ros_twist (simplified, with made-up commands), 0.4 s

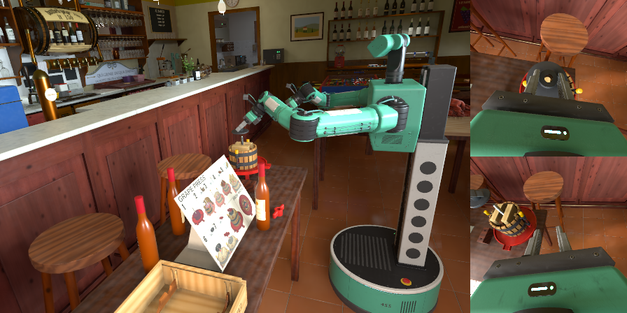R 628 -101 283, 79 21 -58, 25 -97 0, 33. L 761 184 269, 73 -2 -68, -1 -100 1, 37. Base. Camera 247 1578 665, 34 -87 -35, -94 -35 -6

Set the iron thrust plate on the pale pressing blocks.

right_twist: {linear: {x: 0.001, y: -0.001, z: -0.001}, angular: {x: 0.00, y: 0.00, z: 0.00}}
right_gripper: {position: 0.033}
left_twist: {linear: {x: 0.005, y: -0.063, z: -0.053}, angular: {x: 0.01, y: -0.01, z: 0.00}}
left_gripper: {position: 0.000}
cmd_vel: {linear: {x: 0.000, y: 0.000}, angular: {z: 0.000}}
